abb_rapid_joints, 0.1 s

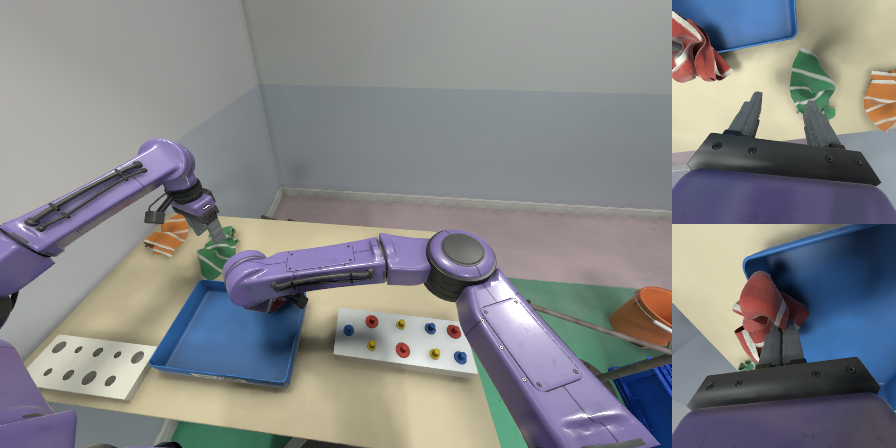R joints 93 -9 83 89 -80 -95 44, 409 186 873, 35 12 -93, -93 10 -34, 6. L joints 106 64 83 93 -41 -120 47, 521 359 971, 0 0 -100, 38 92 0, 59. Torso joints 679. Base. Head 3 44. Camera 131 4 1399, 72 4 -69, 5 -100 0
T_ROB_R: MoveAbsJ [93.1,-9.2,83.2,88.8,-79.8,-95.1,44.4], vmax, fine, tool0;
T_ROB_R: g_MoveTo 6.3;
T_ROB_L: MoveAbsJ [106.2,64.1,82.9,92.9,-41.4,-120.3,47.3], vmax, fine, tool0;
T_ROB_L: g_MoveTo 58.9;
Set_torso [679.3];
Set_base [0.0,0.0,0.0];
Set_head [3.1,44.0];

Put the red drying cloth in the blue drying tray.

T_ROB_R: MoveAbsJ [94.1,-12.0,80.2,94.5,-83.0,-97.5,54.9], vmax, fine, tool0;
T_ROB_R: g_MoveTo 3.6;
T_ROB_L: MoveAbsJ [106.7,64.0,83.1,92.8,-40.7,-121.1,47.9], vmax, fine, tool0;
Set_torso [675.2];
Set_base [0.1,0.0,0.0];
